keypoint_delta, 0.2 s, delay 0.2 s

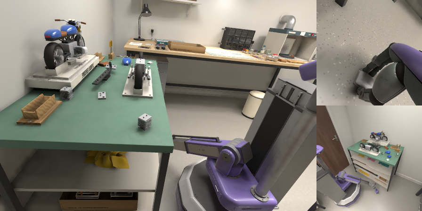R 167 1185 1240, 1 100 0, 3 0 100, 28, tips 15 22 123, 24 64 123, 7 66 123, -9 32 78, -18 33 70. Base. Camera 1201, 5 48 88, 99 -11 0

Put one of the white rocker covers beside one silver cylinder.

R500500500501500518500500484t502517495i499493498m499494497r500499496l501499497 B500500500
